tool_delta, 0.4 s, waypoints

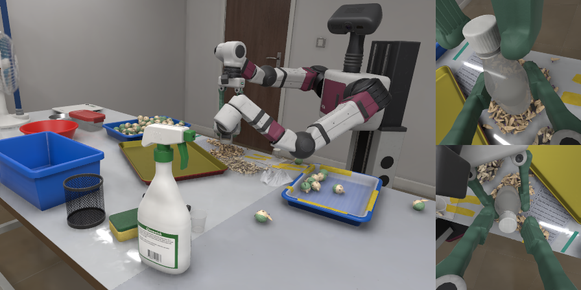R 51 236 1122, -4 100 -9, -83 2 56, 37. L 49 314 1119, 5 45 89, 100 3 -6, 40. Camera 402, 2 31 95, 100 -5 0

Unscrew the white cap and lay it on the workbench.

R500500502500500500463 L500500500500500500491
